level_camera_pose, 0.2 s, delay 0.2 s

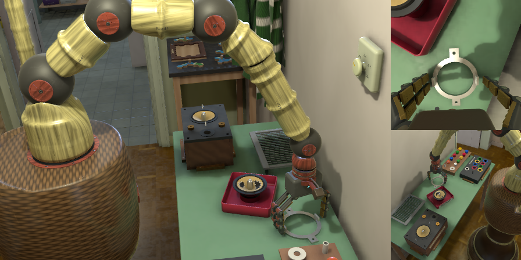R 239 947 1055, 0 100 0, 94 0 33, 132. Base. Camera 956, -4 50 86, 100 7 0
R560737514500600500594500533132 B500500500

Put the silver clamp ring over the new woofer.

R559737514500600500594500533111
